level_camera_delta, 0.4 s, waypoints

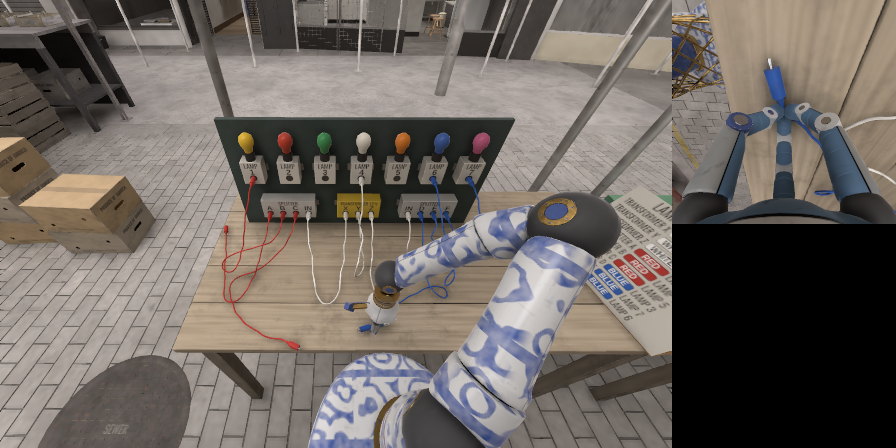R 124 756 321, 0 100 0, 44 0 90, 1, tips 0 -8 147, 8 4 147, -7 4 147. Base. Head 0 46. Camera 773, 0 72 70, 100 0 0

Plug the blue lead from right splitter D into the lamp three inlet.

R457501498500532501511t500519489i477487485m520488486 B500500500 E499500
